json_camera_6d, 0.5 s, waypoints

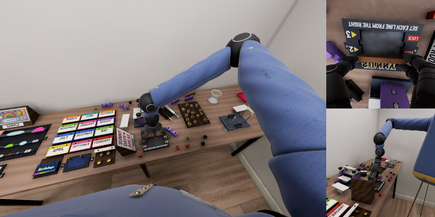R -63 188 774, -2 55 84, -98 17 -13, 111, tips 0 -68 177, 15 68 178, -15 64 178. Base. Camera 753, 0 -67 -74
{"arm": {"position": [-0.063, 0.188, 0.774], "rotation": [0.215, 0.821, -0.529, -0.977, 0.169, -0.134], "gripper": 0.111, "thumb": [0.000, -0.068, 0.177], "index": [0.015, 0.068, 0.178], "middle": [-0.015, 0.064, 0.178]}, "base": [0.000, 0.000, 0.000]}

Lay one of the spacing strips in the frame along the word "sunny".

{"arm": {"position": [-0.061, 0.187, 0.778], "rotation": [0.202, 0.823, -0.531, -0.977, 0.136, -0.162], "gripper": 0.096, "thumb": [0.000, -0.060, 0.178], "index": [0.015, 0.060, 0.179], "middle": [-0.015, 0.060, 0.178]}, "base": [0.000, 0.000, 0.000]}
